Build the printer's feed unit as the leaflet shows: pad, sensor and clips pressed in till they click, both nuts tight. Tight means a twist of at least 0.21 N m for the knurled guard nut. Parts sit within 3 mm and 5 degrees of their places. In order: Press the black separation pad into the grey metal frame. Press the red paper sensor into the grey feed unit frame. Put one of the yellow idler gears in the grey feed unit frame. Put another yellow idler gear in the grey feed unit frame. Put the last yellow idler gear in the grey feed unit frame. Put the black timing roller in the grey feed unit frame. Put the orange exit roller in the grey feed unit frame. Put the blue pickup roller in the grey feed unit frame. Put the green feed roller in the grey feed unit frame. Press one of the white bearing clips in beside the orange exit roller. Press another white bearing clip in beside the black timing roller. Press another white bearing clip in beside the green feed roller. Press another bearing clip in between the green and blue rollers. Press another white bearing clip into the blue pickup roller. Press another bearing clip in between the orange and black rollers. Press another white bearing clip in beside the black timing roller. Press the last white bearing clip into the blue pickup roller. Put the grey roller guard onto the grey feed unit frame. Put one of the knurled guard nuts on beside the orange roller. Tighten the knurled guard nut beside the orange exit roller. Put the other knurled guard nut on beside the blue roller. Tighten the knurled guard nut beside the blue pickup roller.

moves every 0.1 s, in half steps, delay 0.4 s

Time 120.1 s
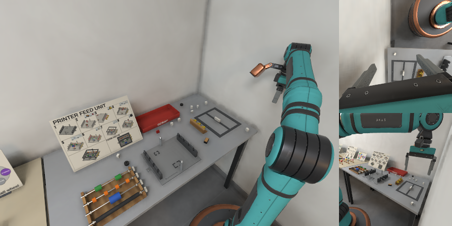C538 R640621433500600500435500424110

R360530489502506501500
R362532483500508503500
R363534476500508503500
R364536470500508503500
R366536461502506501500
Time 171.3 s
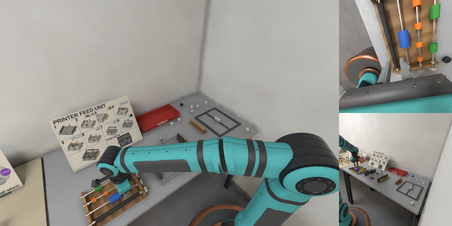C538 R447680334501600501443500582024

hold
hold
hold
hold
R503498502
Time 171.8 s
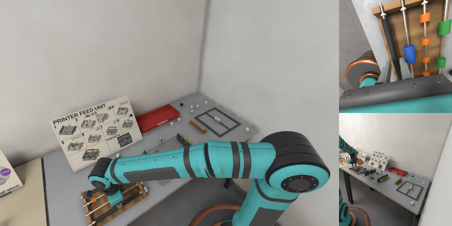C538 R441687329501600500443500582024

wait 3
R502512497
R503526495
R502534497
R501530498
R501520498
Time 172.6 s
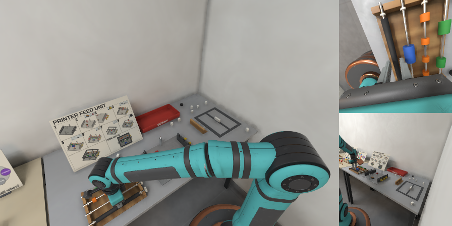C538 R441687329500600500443500582024

R503510500
hold
hold
R503498500500500500476
hold
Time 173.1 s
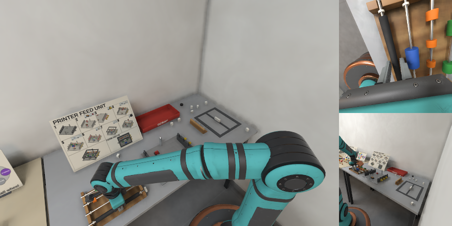C538 R441693328500600500443500582024

hold
hold
hold
hold
R503482500
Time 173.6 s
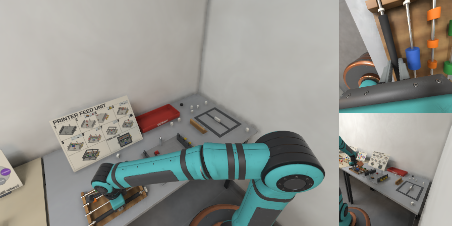C538 R441694328500600500443500582017

R505464503
R520446524
R539440552
R561442583
R578446605
R588456617
R592464622
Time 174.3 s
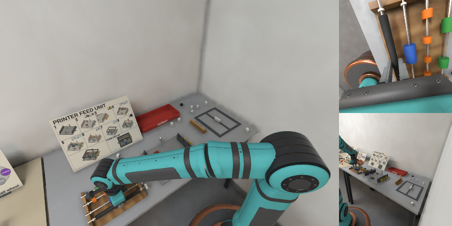C538 R443688331501600500443500582017

R594472623
R594476623
R594482623
R593488625
R594496626
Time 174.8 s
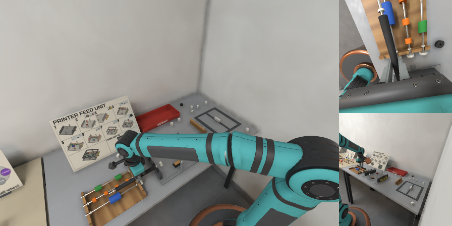C538 R459678353500600499443501582017

R593504625
R588518617
R579532606
R557544575
R534548542
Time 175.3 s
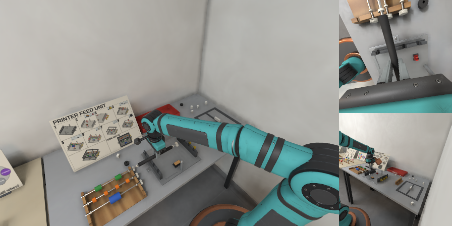C538 R482675385500600499443501582017

R514534515
hold
hold
R501498498
hold
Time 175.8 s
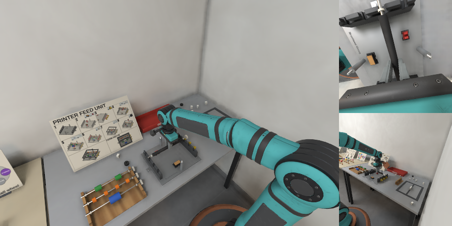C538 R496683403500600500443500582017

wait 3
R500496497
hold
hold
R501498498
hold
hold
R501508498
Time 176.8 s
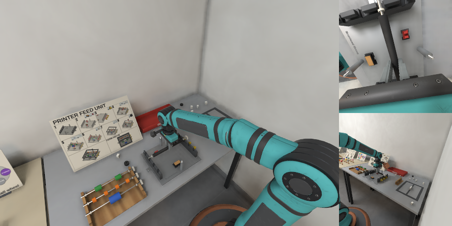C538 R496684403500600500443500582017

R501518498
R501524498
R501520498
R501514498
R501508498
R501504498
hold
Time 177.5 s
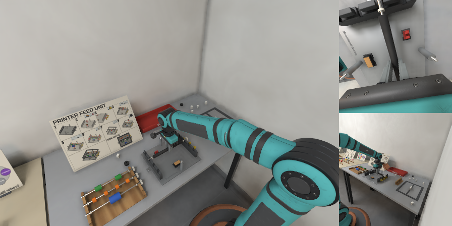C538 R496687403500600500443500582017

hold
R501498498
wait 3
R501498498500500500510
hold
R501500498
hold
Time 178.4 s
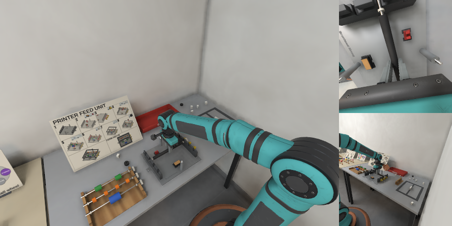C538 R496690403500600500443500582017

hold
hold
R501476498
R496454495
R478448479
R452460461
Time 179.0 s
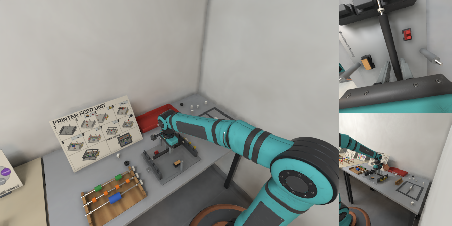C538 R496690403501600500443500582027

R425474437
R405482420499500502495
R393486409
R390490407
R388494405
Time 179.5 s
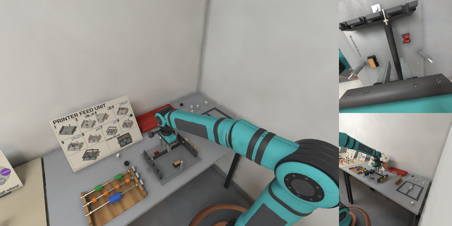C538 R494683401500600500443500582027

R388498405499500502500
R388502405
R390502407
R390504407
R391508408
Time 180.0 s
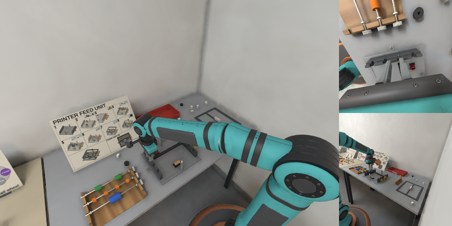C538 R468680380501600501443500582022

R397514414
R408518422
R436526445
R462530468
R485522487
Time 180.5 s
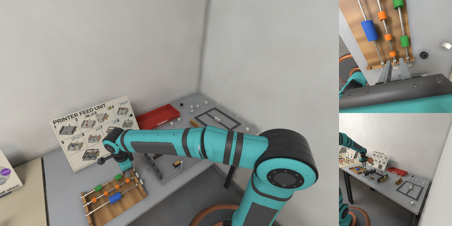C538 R442681359501600501443500582022

hold
hold
hold
hold
hold
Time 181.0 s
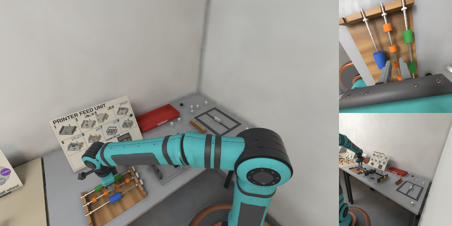C538 R428687347500600500443500582022

hold
hold
R503496502
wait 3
R503510500
R503524500
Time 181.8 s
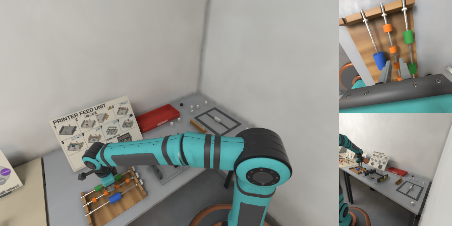C538 R428687347500600500443500582022

R503534500
R503530500
R503520500
R502508501
R502502501
hold
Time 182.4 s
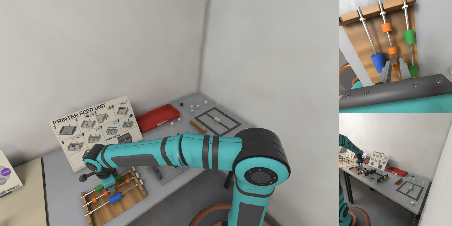C538 R428691347500600500443500582022

R503498500500500500478
hold
hold
hold
hold
